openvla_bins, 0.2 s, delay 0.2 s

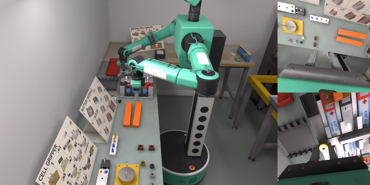R -135 -166 1927, -2 83 55, 99 11 -13, 27. L -12 22 1243, -1 83 55, 2 -55 83, 41. Base. Camera 1056, 1 -84 -55

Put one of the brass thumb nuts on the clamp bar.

128 128 128 128 128 128 34 128 128 128 128 128 128 95 128 128 128
